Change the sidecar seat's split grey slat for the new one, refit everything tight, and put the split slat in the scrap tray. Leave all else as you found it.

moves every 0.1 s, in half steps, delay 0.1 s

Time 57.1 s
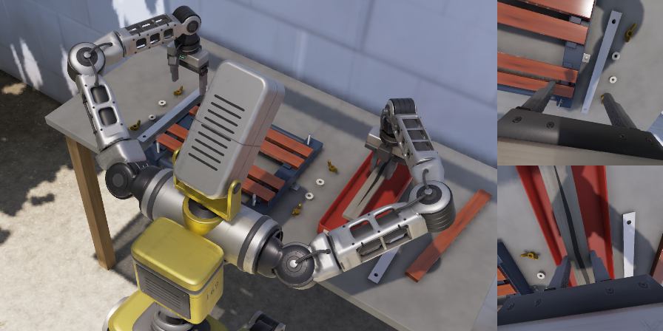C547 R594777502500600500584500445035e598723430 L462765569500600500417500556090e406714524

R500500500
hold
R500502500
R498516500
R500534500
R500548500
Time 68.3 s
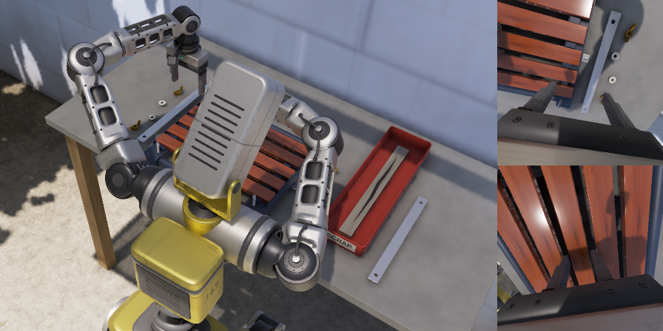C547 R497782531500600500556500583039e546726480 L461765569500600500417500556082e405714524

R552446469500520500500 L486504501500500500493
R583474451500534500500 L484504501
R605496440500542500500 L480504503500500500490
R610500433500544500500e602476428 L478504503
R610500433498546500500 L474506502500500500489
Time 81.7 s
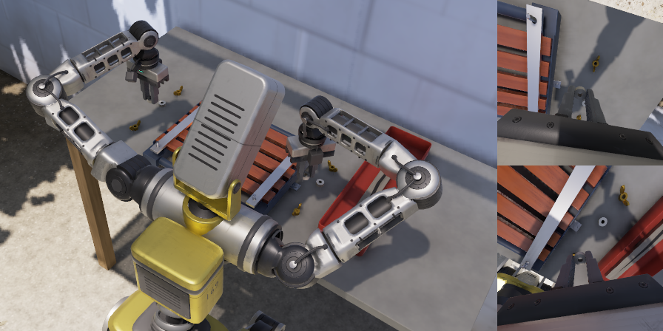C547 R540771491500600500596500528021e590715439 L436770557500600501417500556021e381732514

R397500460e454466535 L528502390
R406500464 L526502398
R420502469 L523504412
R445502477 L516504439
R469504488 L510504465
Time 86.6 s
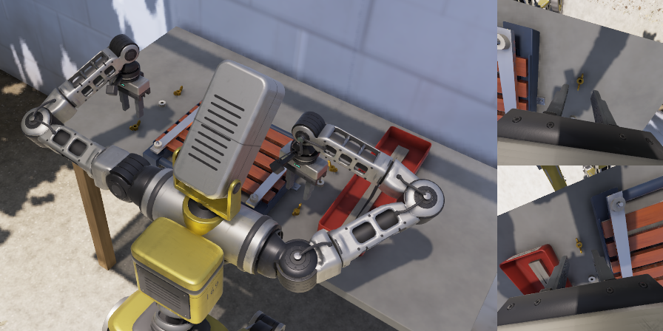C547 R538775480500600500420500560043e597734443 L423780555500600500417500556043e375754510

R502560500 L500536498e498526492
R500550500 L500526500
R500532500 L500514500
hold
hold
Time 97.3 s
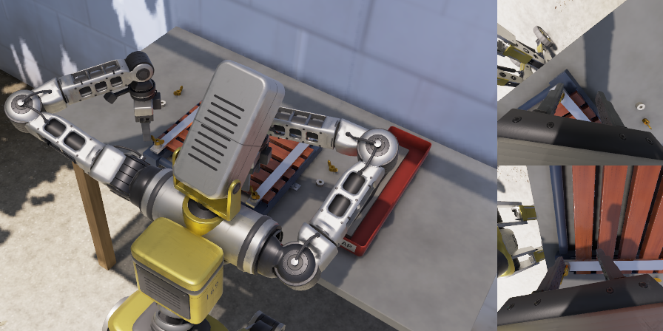C547 R508777493500600500535500594060e574718462 L436776535500600499484501599061e373732502

R551500483500482500500 L553500509502482500500
R542500461500480498500 L555500489502480500500
R511502451500478500500 L536500464500480500500
R477500451500478500500 L507500446500480498500
R454500467500480498500 L475500449500480498500
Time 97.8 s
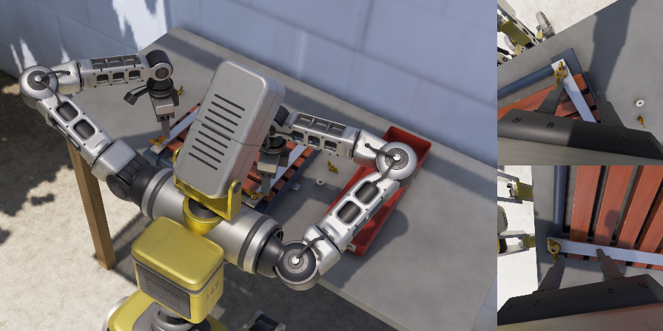C547 R519777489500600500521500598059e583720455 L446777536499600500468499595060e381718506

R443500485500484500500 L456500461500482500500e454552467
R440500506498484500500 L446502475498484500500e461530450
R446500527498482500500 L442502495498484500500e472500438
R465500544500480500500 L447500521500480500500
R499502550500480502500 L473500544500478500500
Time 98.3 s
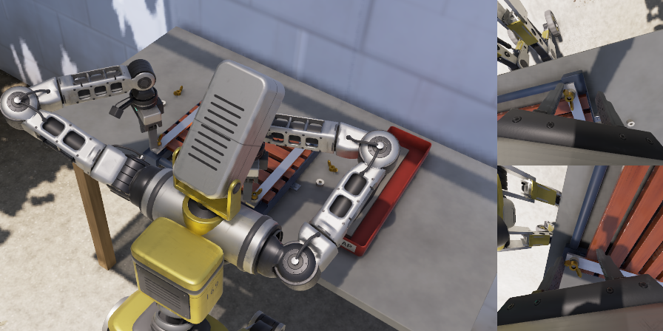C547 R505777486500600500501500600060e573719464 L436777527500600500451500587060e372725494

R529502544500480502500 L501500554500480502500
R552502525502480500500 L533500546500480502500
R558500499502480500500 L550500527500480500500
R544500473500480500500 L552500497500480500500
R519500453500478500500 L542500467500478500500
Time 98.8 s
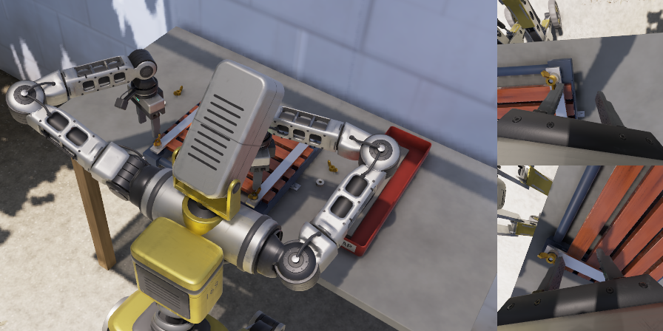C547 R512777493500600500482500598060e577724463 L438777537500600500435500576060e376724501

R483500445500478498500e502490494 L513500445502478498500
R455500451498480498500e475482514 L482500437502480498500
R437500478498480500500 L457500450500480500500e461528446
R438500502500480502500 L448502471498482500500e468512436
R462500508500488500500 L465502488498488500500e481502455
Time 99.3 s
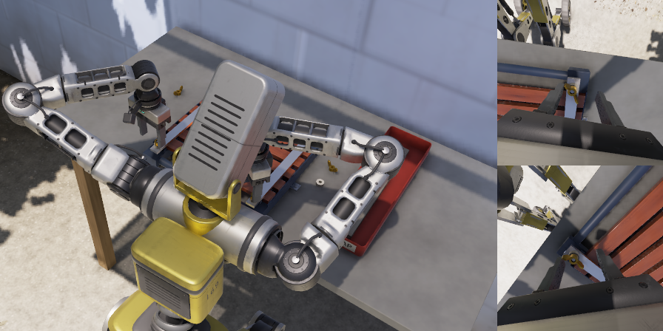C547 R506777483500600500463500593060e576722463 L439777525500600501421500562060e373724495

L486500497
hold
hold
hold
R500498502 L500496502
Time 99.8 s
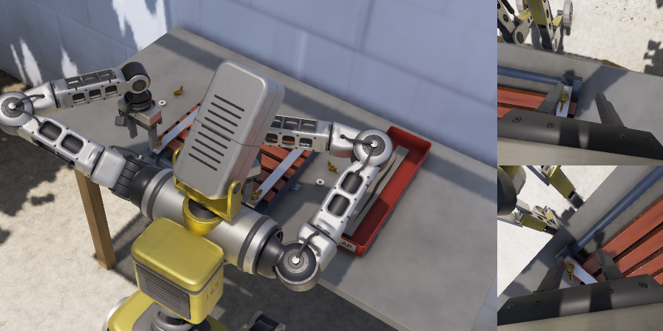C547 R502777484500600500458500591060e571721466 L434777523500600500418500558061e371724490

R504480502 L500478504
R512462507500500500495 L501462516500500500495
R547466521 L503468554
R586484535500500500496 L508484594500500500496
R609496544 L513496617e540480566
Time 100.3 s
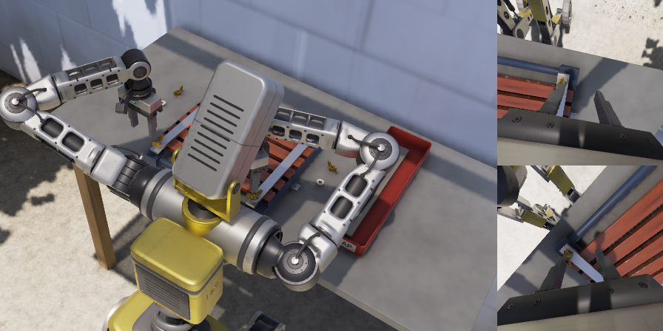C547 R509771487500600500458500591051e574721464 L435771532500600500418500558051e372724493

R615500545500500500495 L511498622500500500495e552462559
R615500547 L511500624e561456556
R615500547500500500494 L511502626502502500494
R615500547 L512500628
R609504544 L513504621
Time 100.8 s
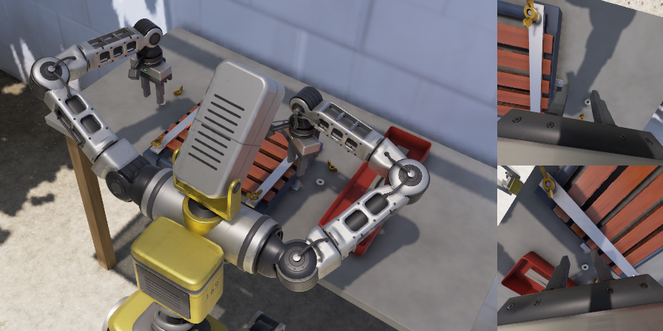C547 R540771500499600500458500591040e590729452 L438771565500600499418501558040e387715510

R584522535 L512522595
R555544523 L506542564
R527558512e510522493 L502556532
R506562504 L501562510
R498552500 L500554502
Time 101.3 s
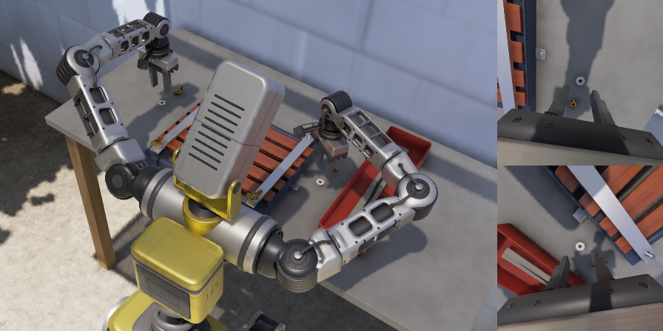C547 R556781507500600500458500591040e595736447 L439780583500600499419500558040e401715523

R500540500 L500542500
R500522500 L500522500
L500506500
hold
hold
L500500500
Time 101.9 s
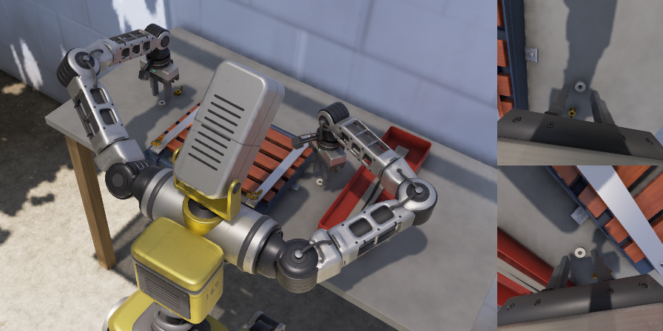C547 R556788507500600500458500591040e596739447 L439788583500600500419500558040e400718524

hold
R500502500 L500502500
R498516500 L500516500
R498528500 L498528498
R500530500 L498530498
R500524498 L500526498
R500514498
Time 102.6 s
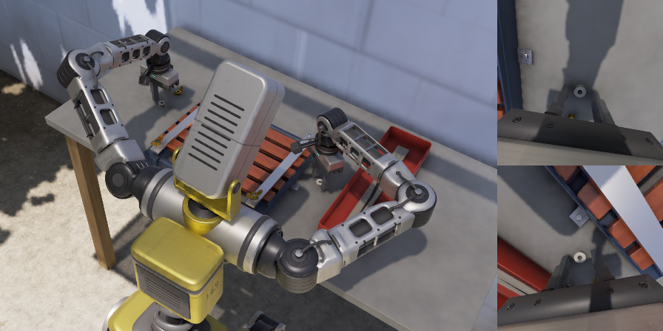C547 R556793507500600500458500591040e596742447 L439793583500600500419500558040e400720525

R500506500 L500504500
hold
R500500500500500500460 L500500500500500500460
hold
hold
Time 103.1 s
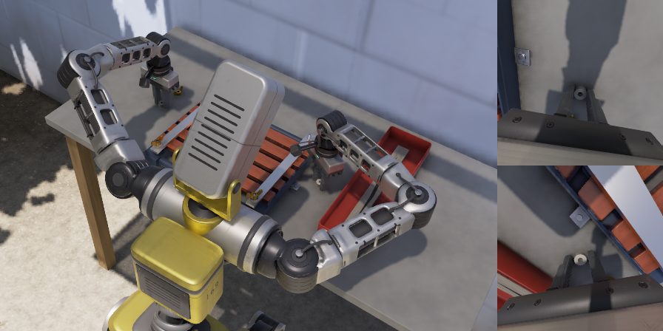C547 R556794506500600500458500591021e597742447 L439794583500600500419500558021e400720525

hold
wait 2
R500484500 L500480500
R500466500 L500456502
R500444500 L500430502
R500430502 L504416500
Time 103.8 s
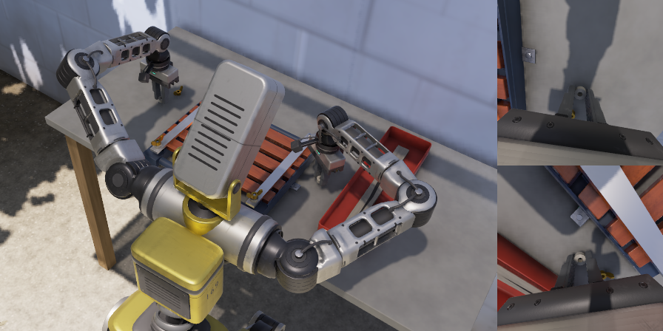C547 R556789506500600500458500591021e596741447 L439788583500600500419500558021e400719524

R498422508 L522412499
R497424518 L546422499
R491440545 L578452501
R486462573 L606482504e572488528
R484484593 L619498505e572508536
